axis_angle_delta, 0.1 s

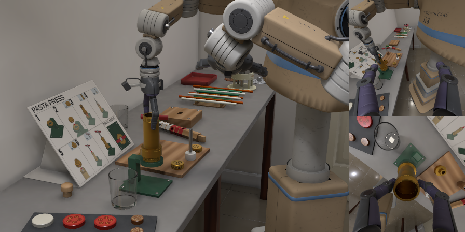R 455 -178 1122, 0 0 -100, 12 -99 0, 42, tips 0 -30 145, 0 28 146. L 322 173 1358, -33 -87 -38, -93 37 -6, 126, tips 0 75 146, 0 -74 147. Base. Camera 662 1151 1583, -20 -93 -31, -98 21 0

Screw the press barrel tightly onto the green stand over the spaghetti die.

right position: -0.1 0.0 0.1; rotation: 0.00 0.00 -1.00 25.6; gripper: 2.7; thumb: 0.0 3.2 -1.3; index: 0.0 -4.6 -2.3
left position: 0.0 0.0 0.0; rotation: 0.63 -0.78 0.01 0.1
base: 0.0 0.0 0.0
